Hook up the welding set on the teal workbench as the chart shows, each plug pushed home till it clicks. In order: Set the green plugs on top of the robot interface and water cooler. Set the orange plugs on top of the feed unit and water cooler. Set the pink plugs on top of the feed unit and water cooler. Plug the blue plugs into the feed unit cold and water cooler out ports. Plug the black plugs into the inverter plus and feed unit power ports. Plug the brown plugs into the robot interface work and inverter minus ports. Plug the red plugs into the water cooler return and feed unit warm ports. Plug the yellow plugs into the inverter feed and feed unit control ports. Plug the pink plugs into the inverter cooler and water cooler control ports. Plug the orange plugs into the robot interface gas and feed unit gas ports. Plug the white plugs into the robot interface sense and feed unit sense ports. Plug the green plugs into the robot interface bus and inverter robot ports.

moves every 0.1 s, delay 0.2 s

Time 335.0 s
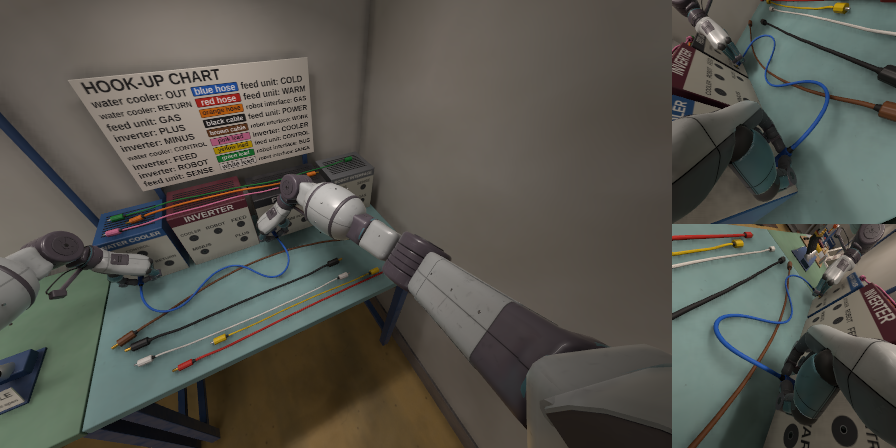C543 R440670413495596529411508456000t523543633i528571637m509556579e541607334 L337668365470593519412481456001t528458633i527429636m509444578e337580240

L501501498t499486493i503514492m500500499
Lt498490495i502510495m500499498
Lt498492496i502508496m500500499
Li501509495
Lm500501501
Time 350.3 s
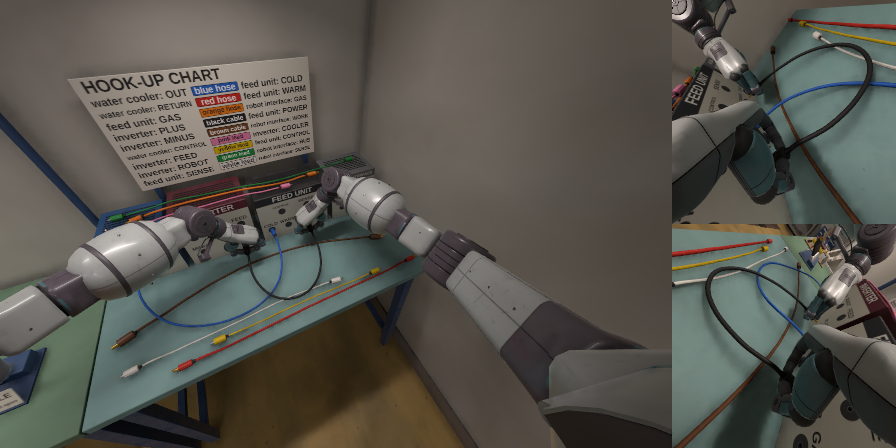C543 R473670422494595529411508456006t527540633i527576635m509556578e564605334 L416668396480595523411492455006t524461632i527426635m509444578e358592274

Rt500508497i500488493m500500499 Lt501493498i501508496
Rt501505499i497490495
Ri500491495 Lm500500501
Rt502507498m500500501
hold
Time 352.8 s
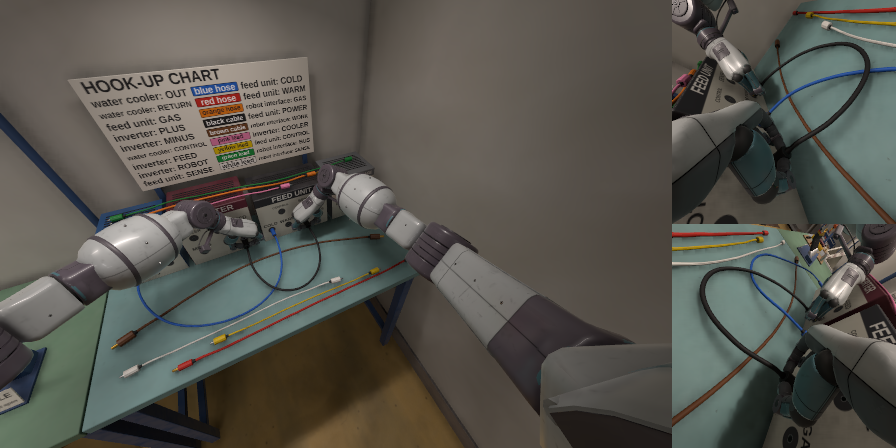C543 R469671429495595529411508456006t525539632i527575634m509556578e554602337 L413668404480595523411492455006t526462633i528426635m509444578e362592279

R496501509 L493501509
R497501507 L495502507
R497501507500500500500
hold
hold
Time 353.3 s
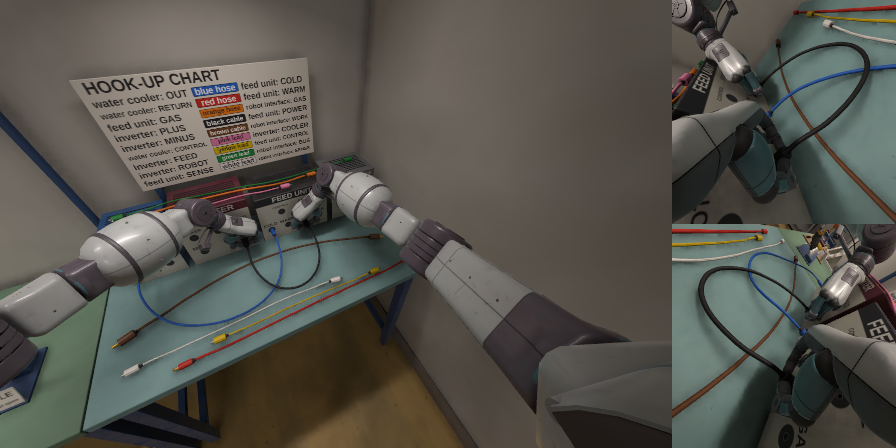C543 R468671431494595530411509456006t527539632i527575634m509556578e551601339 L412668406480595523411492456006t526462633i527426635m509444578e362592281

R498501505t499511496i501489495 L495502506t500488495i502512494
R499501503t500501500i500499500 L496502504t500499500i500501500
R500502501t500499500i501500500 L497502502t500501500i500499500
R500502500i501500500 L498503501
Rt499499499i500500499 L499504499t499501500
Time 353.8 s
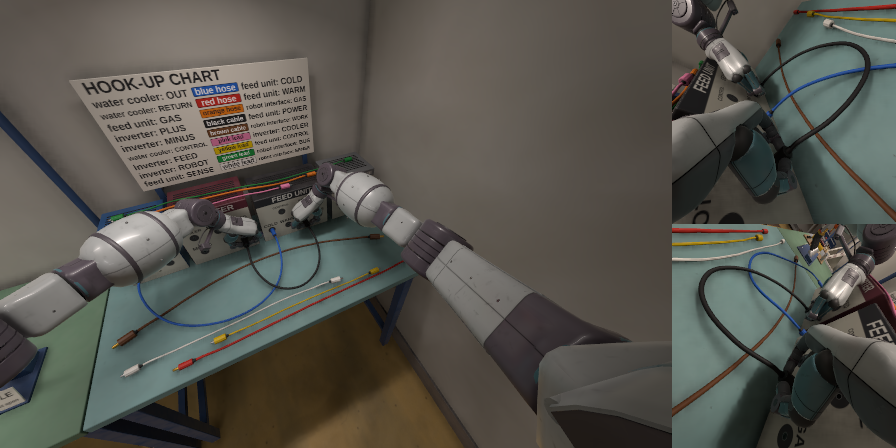C543 R468670431494595530411509456007t528538633i527576635m509556578e552601338 L412668406480595524411492455007t527463633i527425636m509444578e362592281

R500501499i500501500e503498502 L499502499i500499500
R500499499t500495502i499504500 L500500499t500505500i500496500
R500496500t499494501i499507500m500499506 L500497499t499508501i499491499m500501506
R502490498t498496500i498506500m500499507 L501490497t498506500m500502509
R504484495500501500500t498500500i499502501m500500507 L502483494500499500500t498500500i499497500m500501511
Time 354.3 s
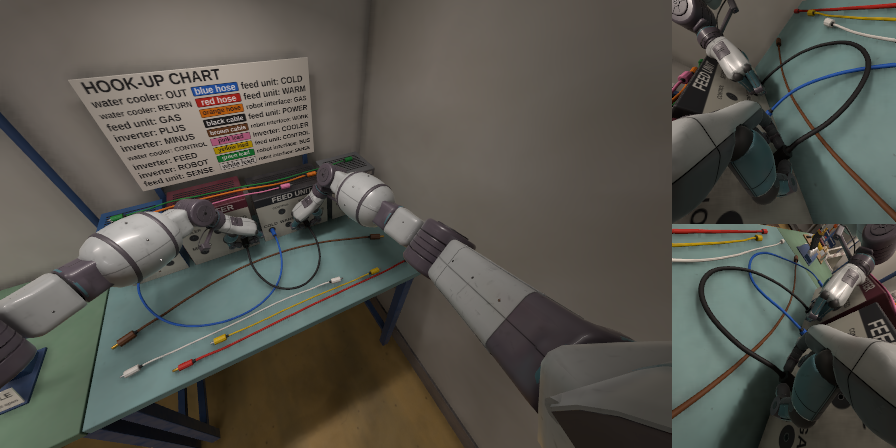C543 R469671429494595530411508456013t527534633i527579635m509556578e553600338 L412668405480595523411492455013t526467633i526421636m509444578e362591280

R508481491500505500500m500500507 L502482488501495500500t499497500
R510482489500510501500t499502500m500500506 L501485483501491500500t500497500m500499505
R515486492501514502500m500499505 L492490479501487499500t500498500
R518490497501517502500m500499503 L484493478502484499500m500500502
R520493500501519502500 L479497477502482499500
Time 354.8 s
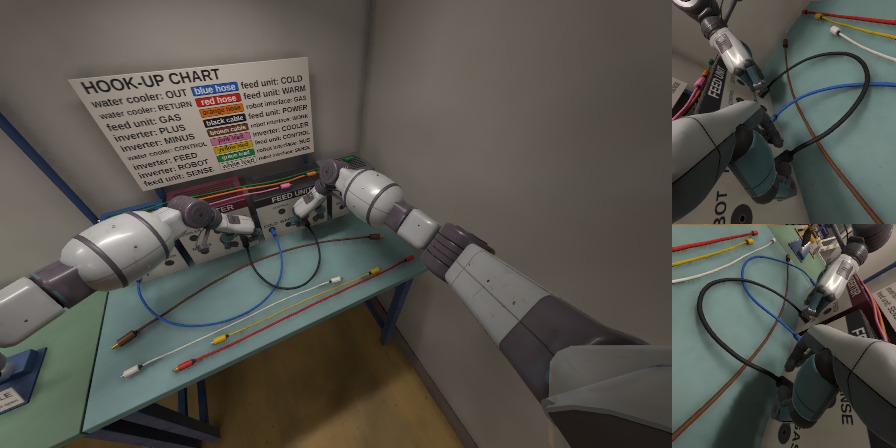C543 R472663426497595531406508466015t524533633i526583635m509555590e563602336 L412661399478595522416493447016t524468633i525416635m509446592e357589275

R520494500501519503500 L478497477502482500500
R520496501501519503500 L477498477502482500500
R520498501501519502500 L478498477502482500500e486497472
R520497501502519501500 L479499477502482500500
R520498500502519502500 L479499477502482500500
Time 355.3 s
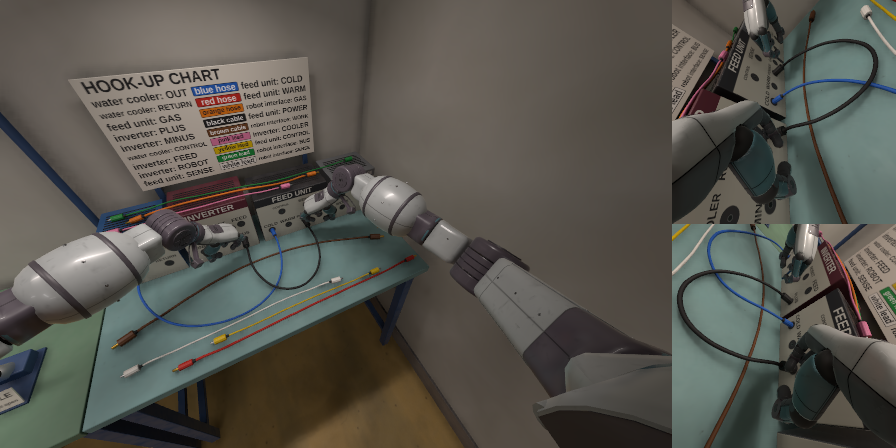C543 R484660426505595532400505501014t524534633i526583635m509554593e579607330 L400659386472595517438496421015t524467633i525416635m509446593e348588259

R519500499501519502500 L479500476502482500500
R521500499501519501500 L478499476502483500500
R523499499502519501500 L475499472502482500500
R526501499502519502500 L473501468502482500500
R528501498501519502500 L472501465501482500500
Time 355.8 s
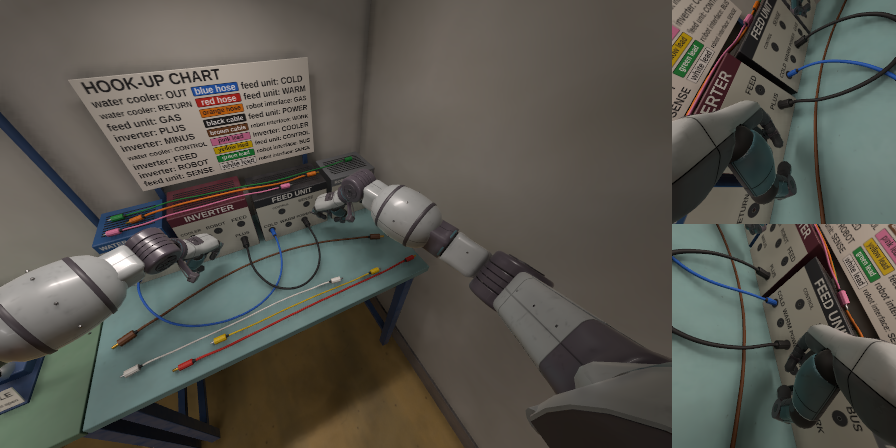C543 R494659425513594530406502533014t524534633i526583635m509554593e590611323 L390659374469594511465500406015t524467633i525416635m509446593e342588245

R528500498501519501500 L471500465501482500500
R527501498502519501500 L472501467502482501500
R526502498502519501500 L473502468501482501500e492489477
R525502499501519501500 L474501469501482500500e492487479
R524501499501519501500 L475501471501482500500
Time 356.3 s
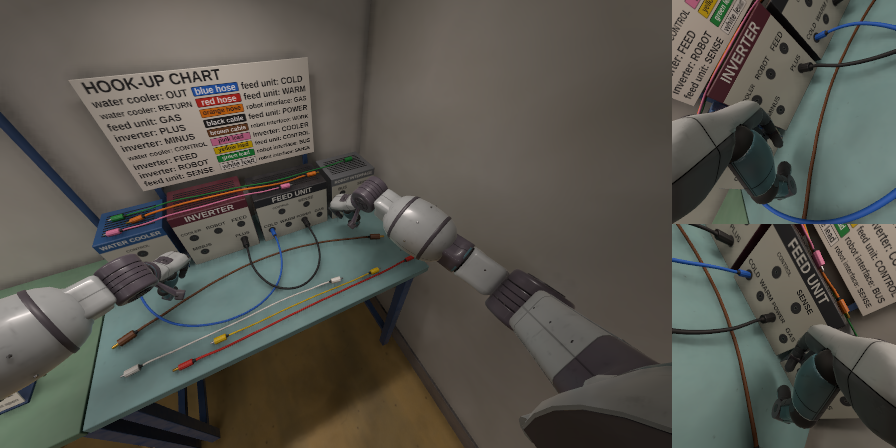C543 R510659424520594526426497567014t524534633i526583635m509554593e597616314 L373659354467595503502504400015t524467633i525416635m509446593e337585228

R523502498501519501500 L476502472501482501500
R522501498501519500500e501507492 L477502473501482501500
R521502498501519500500 L479502475501482500500
R520502499501519501500 L480502477501482500500
R518504498501519501500 L481503478501482500500
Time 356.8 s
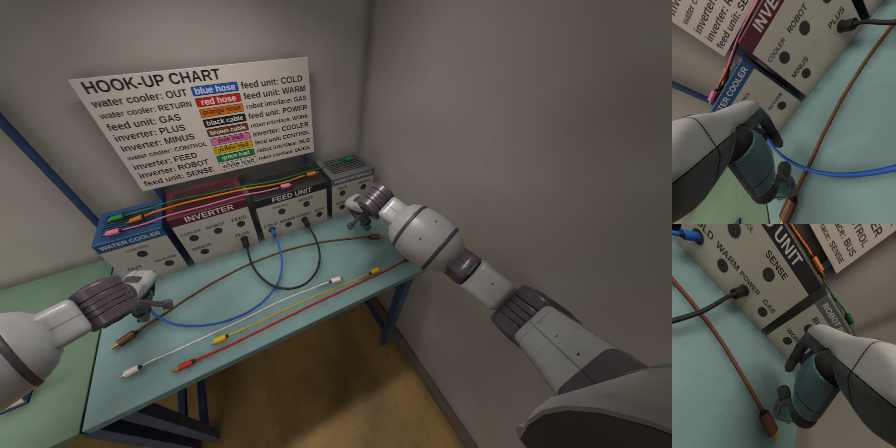C543 R522660423525595520451495587014t524534633i526583635m509554593e600621308 L361660339468595496532506405015t524467633i525416635m509446593e334579217

R517504498501519500500 L481503480501483500500
R518507498501517500500 L482505480501485500500
R519510498500513500500 L482507480501488501500
R517512498500507500500 L484509483500493501500
R513512498 L488508488
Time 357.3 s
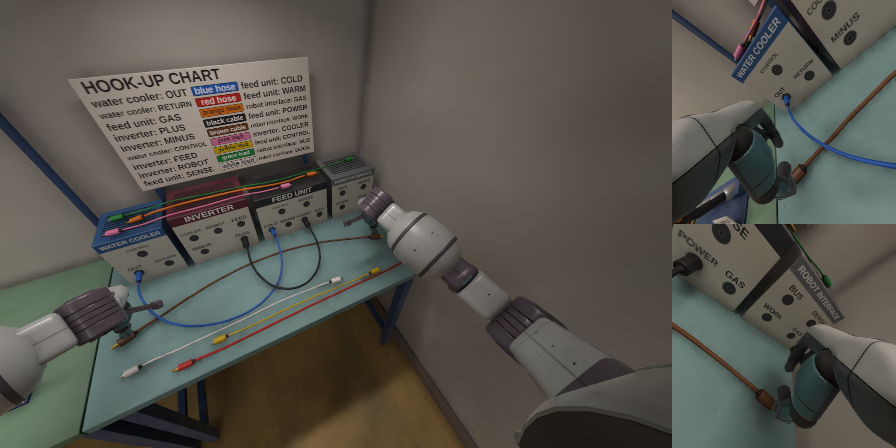C543 R534662421528595512487491599014t524534633i526583635m509554593e597626303 L350662325472595489562509422015t524467633i525416635m509446593e333576211

R507508499 L494505493
R502502500500500499500
L499500500
hold
hold
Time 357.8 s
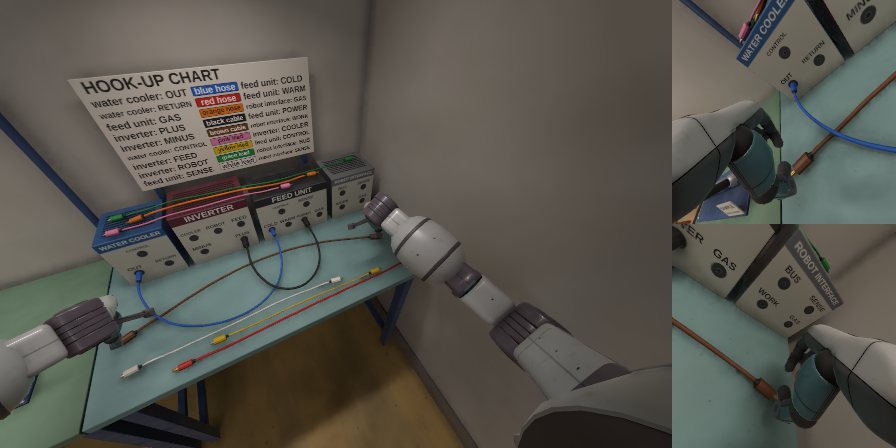C543 R539666421529595511490491599014t524534633i526583635m509554593e599627301 L345664321472595488565509424015t524467633i525416635m509446593e332573208

R500500500e491507495
Re481517489
Re475521486
Re473522486
Re471520487
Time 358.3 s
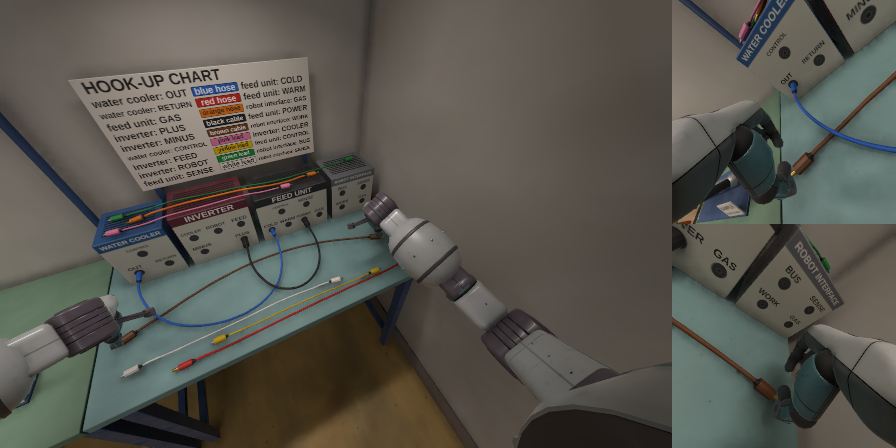C543 R539666421529595511490492599014t524534633i526583635m509554593e594631299 L345665321472595488565509424015t524467633i525416635m509446593e332573209

Re470519487
Re469517488
R500500500e467515488
Re474511491
hold
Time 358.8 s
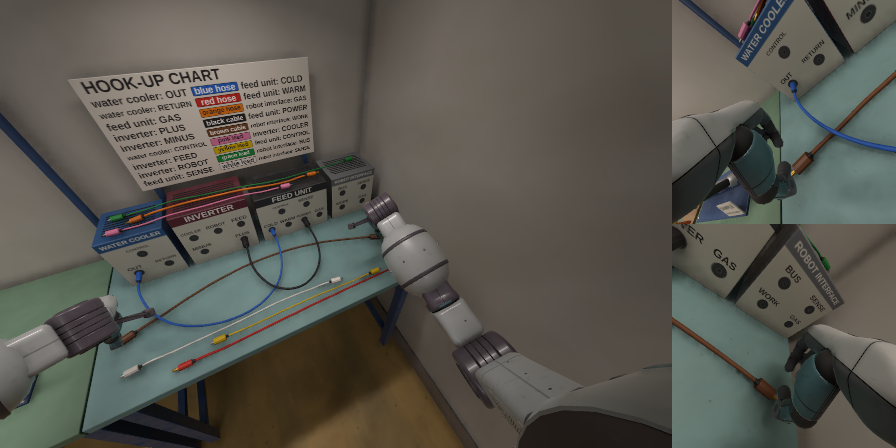C543 R539666421529595511490492599014t524534633i526583635m509554593e579641291 L345665321472595488565509424015t524467633i525416635m509446593e332573208

hold
hold
hold
hold
R497509499500501500500 L502509503500495500500
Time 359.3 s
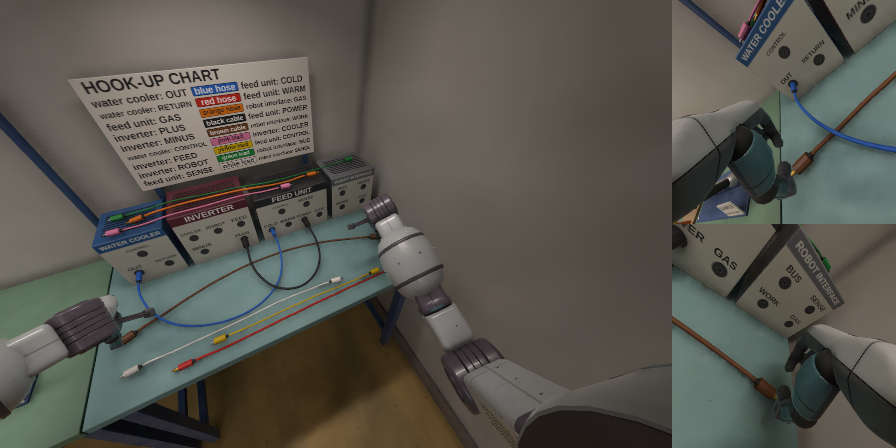C543 R539666421529595511490491599014t524534633i526583635m509554593e572644289 L345665321472595488565509424015t524467633i525416635m509446593e332573208

R494518499500502500500 L504518506500491500500
R493526499500502500500 L505525506500492500500e508525516
R495525500500502500500 L503525505500494500500
R498522499 L502522502500496500500
R500515500 L501516500
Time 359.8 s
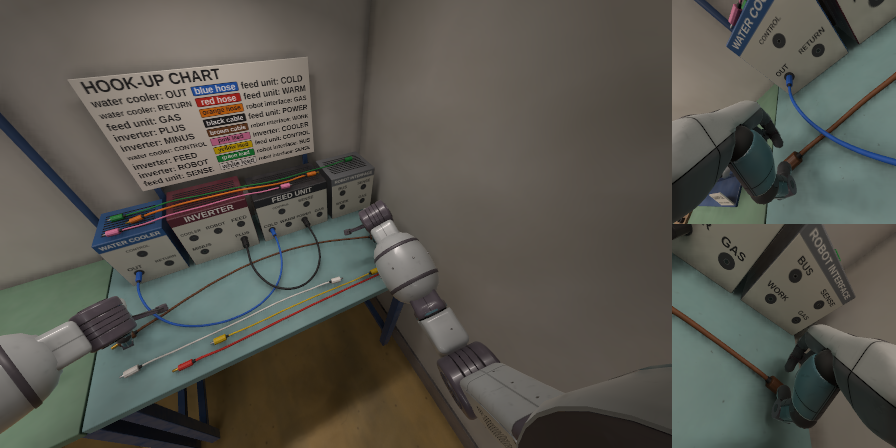C543 R537674420529595510493492599014t524534633i526583635m509554593e570645287 L347672322474595485572509432015t524467633i525416635m509446593e334581212

R500510499 L501510500
R500507499t500501501i500498500 L500507500t500499500i500502500
R500504500t500504500i501495500 L500505500t500496500i501505500
R500502501i501495500 L500503500i501505500
R500502500t500503500i501495500 Lt500497500i501505500
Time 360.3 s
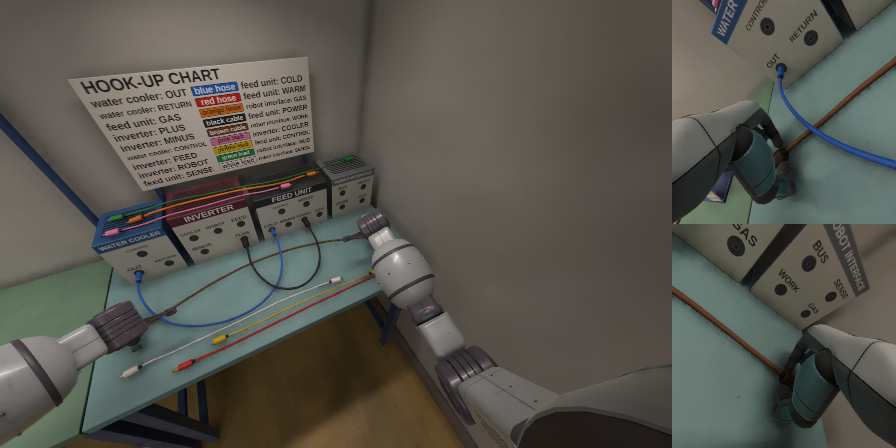C543 R537681420530595510494492599013t524534633i526582635m509554593e569646286 L347679323474595484574509433014t524466633i526418635m509446593e336586215

Rt500502500i500495500 Lt500498500i500505500
Rt500501499i500496498 L500502500t500501500i499500500
Rt501508496i502490494m500500497 Lt501496498i501507497m500500498
Rt502516492i503483490m500499496 Lt502488495i503514493m500501496
Rt503518492i504483491m500500496 Lt503481492i504519490
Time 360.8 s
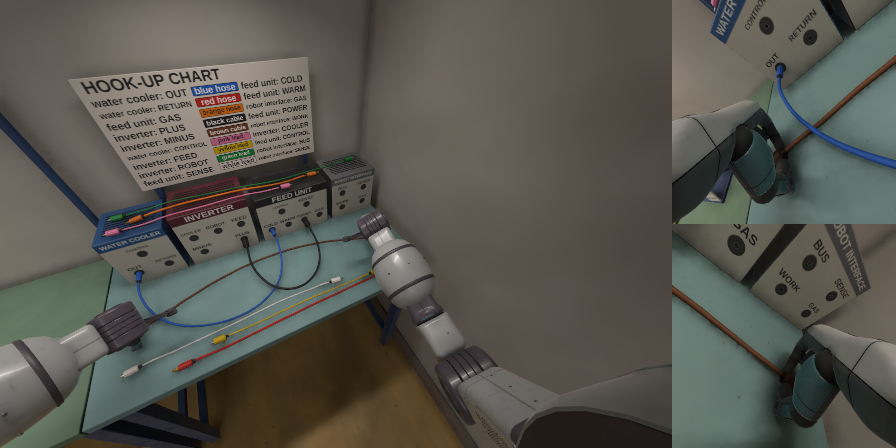C543 R537681420529595510494492599007t524537633i526576635m509554592e569646286 L347680323474595484574509433009t524463633i526423636m509446593e337587215

Ri503483492m500500496 Lm500500496
Rt502514495i502487494m500500496 Lt503480492i503519490m500500496
Rt501509497i500490496m500500496 Lm500500496
Rt501508498i501492497m500500496 Lt503482493i503518491m500500496
Rm500500496 L499500500t503481491i504519490m500500496
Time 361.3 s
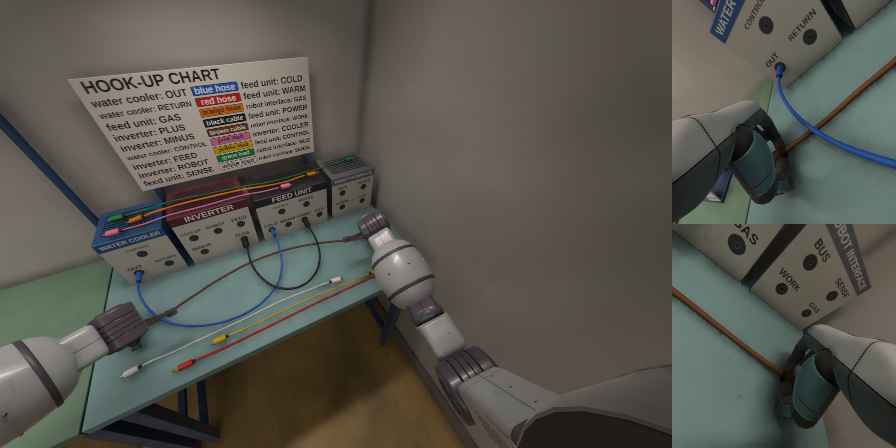C543 R537681420529595510494492599005t524538632i527575634m509554585e569646286 L347680323474595484574509433005t524461632i527425635m509446586e337587215

R500494500m500500496 L500495500m500500496
R500487499t502509497i502490496m500501497 L501489499t503482492i504518491
R502477495500499500500i502491496 L503481495500501500500t503486494i503514493m500499497
R506474486m500502499 L507478488499502500500t502490497i499510495m500499497
R514479471500498499500t502511496i502490495 L514480475499502500500i497511495m500499498
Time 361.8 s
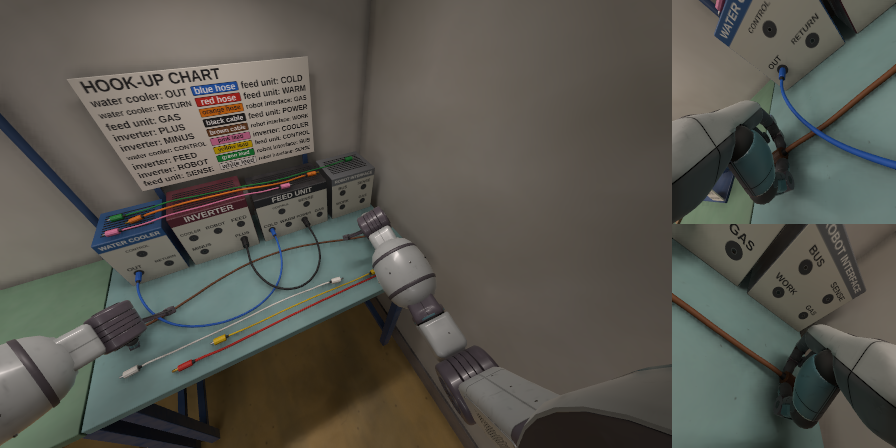C543 R537677419529595510493492599006t524538633i527575635m509555579e569646286 L347677322474595484574509433005t523461632i532426635m509446580e336586214

R521487457499497499500t502513495i502488494 L520486463500502500500t503488495i501513493m500498499
R524491451499497500500t502515494i502486493 L523489457500503500500t503485494i502515492
R522488453499495500500t502517493i502484492 L522487460499505500500t503483492i502517490
R512477467498490498500t503518491i503482490 L516476475498510500500t503481491i503519489m500500501
R501467484497485497500t503519491i504481490 L511467492497515500500
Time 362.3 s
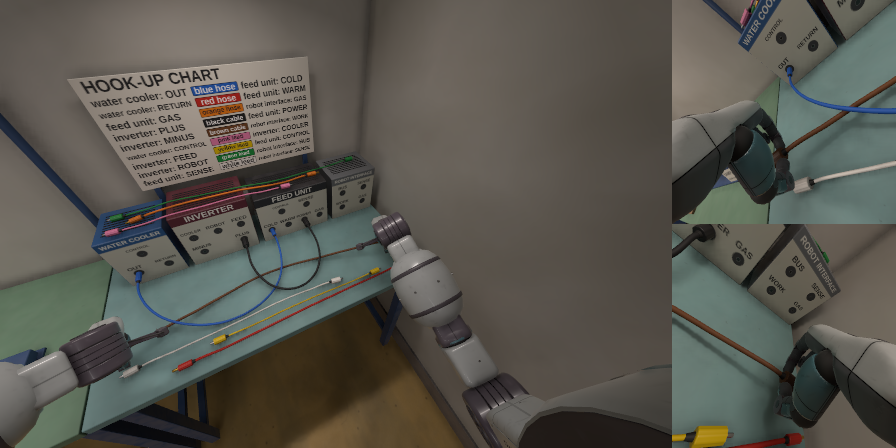C543 R545668401529595512488491599006t524539632i527575635m509556579e581649273 L356668306473595486570509429007t524461632i526425635m509444578e332574206

R494469498497482497500 L507470505497518500500
R491480506497482497500 L505480513497519499500i501520489
R488488516497482497500 L501487523497518499500
R484491525497481498500 L498491532497518500500
R482495530497481498500 L497496537498519500500
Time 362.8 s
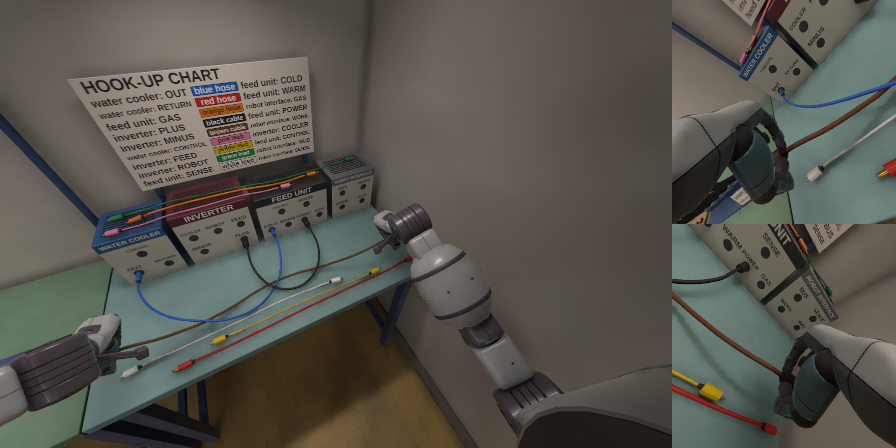C543 R545655395531594517462495592006t524539632i529575635m509556579e595644272 L361655304469594490549507413006t523461632i530425636m509444579e329558199

R482496532498481498500 L497497540499519499500
R482497531498481498500 L497497539498519499500e500506511
R483497529498481498500 L498497537498519500500e500506513
R485498526498481498500 L501498533499518500500
R486499522499481499500 L504499530499518499500
